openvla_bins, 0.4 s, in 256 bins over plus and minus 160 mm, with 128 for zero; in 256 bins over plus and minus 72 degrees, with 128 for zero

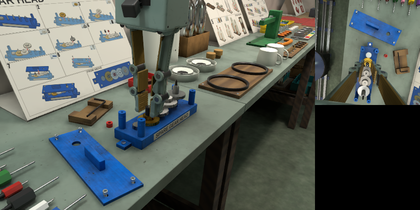R -19 -6 623, -4 91 42, -81 -28 52, 27. Base. Camera 331, 4 -91 -42

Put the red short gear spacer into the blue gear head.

124 111 121 128 128 128 40 128 128 128
